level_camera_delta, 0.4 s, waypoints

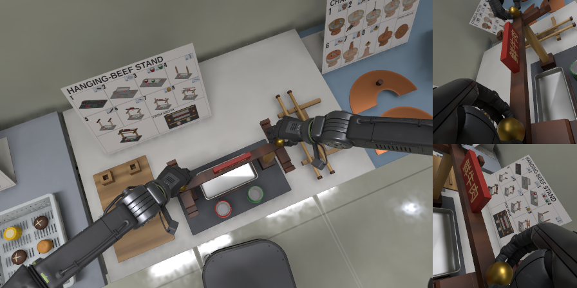R 180 782 239, 1 100 0, -91 1 41, 22, tips 12 22 104, 20 57 105, 5 57 105, -9 35 48, -18 34 43. L -95 782 113, -2 100 -2, -58 -2 -81, 22, tips 13 -22 104, 20 -56 105, 5 -56 105, -8 -35 47, -18 -35 43. Base. Camera 1047, 0 96 28, 100 0 0

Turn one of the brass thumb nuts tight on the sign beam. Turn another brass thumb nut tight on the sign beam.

R499499499499570500486t503520493i499490497m499490496r500500500l500500500 L499499503500580498486t501479493i499511497m500508497r500499499l500500500 B500500500
